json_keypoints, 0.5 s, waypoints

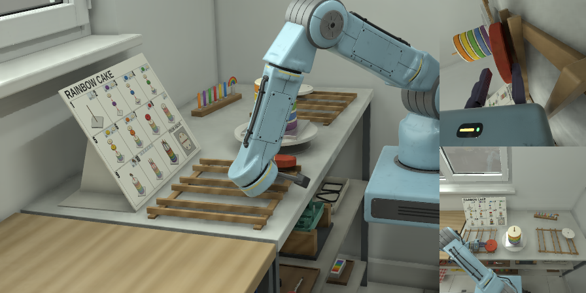R 403 197 35, 11 -95 -30, -1 31 -95, 37. Base. Camera -19 1576 570, 35 -88 -31, -94 -35 -5
{"arm": {"points": [390.4, 310.9, 71.7, 403.7, 188.6, 62.4, 403.2, 206.1, 7.9]}, "base": [0.0, 0.0, 0.000]}

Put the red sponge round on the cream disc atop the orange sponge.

{"arm": {"points": [389.1, 312.2, 68.7, 402.7, 191.4, 58.8, 402.9, 202.6, 17.1]}, "base": [0.0, 0.1, 0.000]}
